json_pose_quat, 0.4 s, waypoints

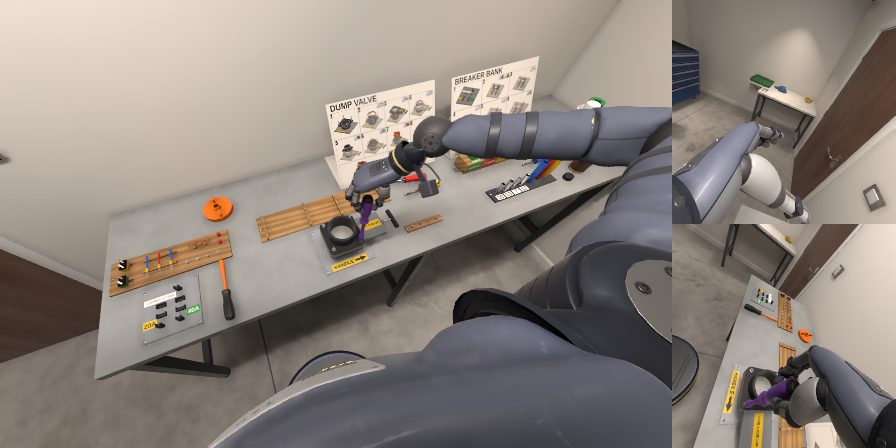R 429 -238 1113, 1 -1 -100, 40 92 -1, 20, tips 15 28 124, 24 60 125, 5 66 124, -11 43 56, -22 42 51. L 397 404 1463, 74 40 -54, 48 -88 0, 96, tips 15 12 123, 21 -106 124, 4 -106 125, -13 -107 122, -28 -104 102. Base. Head -22 57. Camera 113 -26 1614, 50 -21 -84, -38 -92 0
{"right": {"position": [0.429, -0.238, 1.113], "rotation": [0.004, 0.202, 0.979, -0.006], "gripper": 0.020, "thumb": [0.015, 0.028, 0.124], "index": [0.024, 0.060, 0.125], "middle": [0.005, 0.066, 0.124], "ring": [-0.011, 0.043, 0.056], "little": [-0.022, 0.042, 0.051]}, "left": {"position": [0.397, 0.404, 1.463], "rotation": [0.119, -0.850, -0.217, -0.465], "gripper": 0.096, "thumb": [0.015, 0.012, 0.123], "index": [0.021, -0.106, 0.124], "middle": [0.004, -0.106, 0.125], "ring": [-0.013, -0.107, 0.122], "little": [-0.028, -0.104, 0.102]}, "base": [0.000, 0.000, 0.000], "head": [-0.390, 1.000]}

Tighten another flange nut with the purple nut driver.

{"right": {"position": [0.429, -0.239, 1.108], "rotation": [-0.001, 0.270, 0.963, -0.005], "gripper": 0.005, "thumb": [0.018, 0.053, 0.115], "index": [0.022, 0.050, 0.121], "middle": [0.005, 0.051, 0.119], "ring": [-0.011, 0.044, 0.056], "little": [-0.021, 0.041, 0.052]}, "left": {"position": [0.398, 0.404, 1.463]}, "base": [0.000, 0.000, -0.001], "head": [-0.388, 0.998]}
